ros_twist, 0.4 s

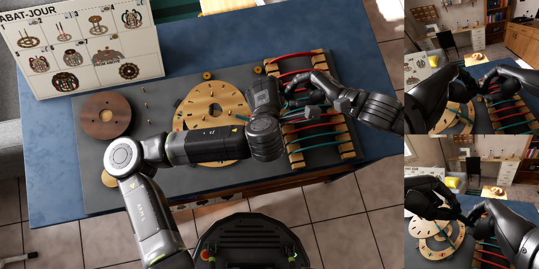R 492 -32 247, -6 63 -77, 99 16 5, 13, tips 14 33 124, 24 61 125, 6 61 125, -10 42 57, -22 40 52. L 482 8 282, 25 -43 -87, -94 -31 -12, 0, tips 15 -39 124, 23 -55 125, 6 -54 125, -10 -41 57, -21 -41 52. Base. Camera 138 190 1165, 27 1 -96, 0 -100 -1

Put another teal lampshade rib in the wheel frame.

right_twist: {linear: {x: -0.057, y: -0.083, z: -0.026}, angular: {x: 0.12, y: -0.02, z: -0.22}}
right_gripper: {position: 0.016}
right_thumb: {thumb_x: 0.000, thumb_y: 0.000, thumb_z: 0.000}
right_index: {index_x: 0.000, index_y: 0.000, index_z: 0.000}
right_middle: {middle_x: 0.000, middle_y: 0.000, middle_z: 0.000}
right_ring: {ring_x: 0.000, ring_y: -0.003, ring_z: 0.012}
right_little: {little_x: 0.001, little_y: 0.002, little_z: 0.012}
left_twist: {linear: {x: 0.084, y: 0.059, z: -0.030}, angular: {x: 0.14, y: 0.13, z: 0.46}}
left_gripper: {position: 0.000}
left_thumb: {thumb_x: 0.000, thumb_y: 0.000, thumb_z: 0.000}
left_index: {index_x: 0.000, index_y: 0.000, index_z: 0.000}
left_middle: {middle_x: 0.000, middle_y: 0.000, middle_z: 0.000}
left_ring: {ring_x: -0.002, ring_y: -0.003, ring_z: -0.003}
left_little: {little_x: 0.000, little_y: 0.000, little_z: 0.000}
cmd_vel: {linear: {x: 0.000, y: 0.000}, angular: {z: 0.000}}
